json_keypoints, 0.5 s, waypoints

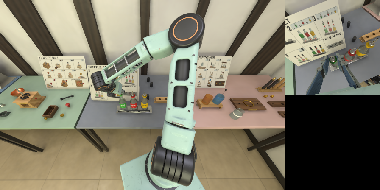R 517 63 208, 50 -28 -82, -51 -86 -1, 29. Base. Camera -6 106 729, 63 -25 -74, -37 -93 0
{"arm": {"points": [457.8, 97.5, 306.6, 529.6, 84.6, 208.2, 504.8, 42.2, 207.9]}, "base": [0.0, 0.0, 0.000]}

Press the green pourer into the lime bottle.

{"arm": {"points": [458.0, 97.5, 293.2, 527.1, 80.0, 194.8, 507.7, 46.9, 194.5]}, "base": [0.1, 0.2, 0.000]}
